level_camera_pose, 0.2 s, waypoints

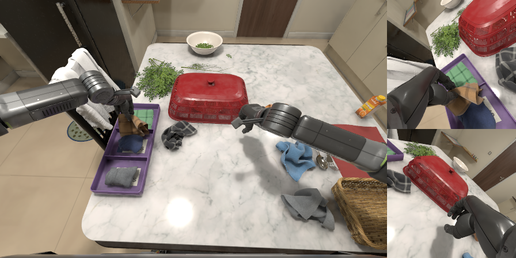R 187 506 389, -1 99 11, -10 -11 99, 20, tips 15 29 125, 21 64 126, 4 65 126, -13 65 122, -28 67 110. L -261 527 458, 0 99 -16, -1 -16 -99, 0, tips 16 -38 126, 22 -53 126, 8 -52 127, -13 -48 122, -28 -49 109. Base. Head 0 52. Camera 641, 0 80 60, 100 0 0
R547626347499599511490489599020t500500500i500500500m500500500r500500500l500500500 L435632364500599484499484401000t500500500i500500500m500500500r500500500l500500500 B500500500 E500500

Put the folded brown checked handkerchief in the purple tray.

L435634369500598480499480402000t503462481i497519491m497514492r500501500 E499499
